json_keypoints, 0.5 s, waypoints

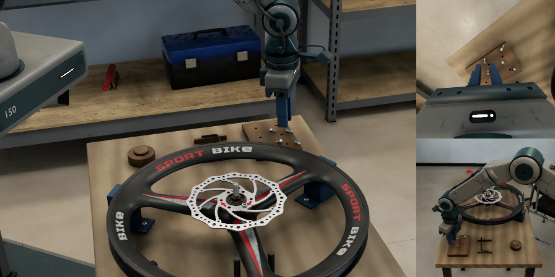R 675 182 52, 4 0 -100, 11 -99 0, 20. Camera 1099 -1018 745, -39 77 -50, 90 42 -5
{"arm": {"points": [670.2, 182.0, 171.9, 672.9, 202.3, 51.9, 677.4, 162.2, 52.0]}}

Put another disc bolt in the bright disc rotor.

{"arm": {"points": [668.1, 182.3, 165.3, 672.1, 202.9, 45.4, 677.4, 162.9, 45.5]}}
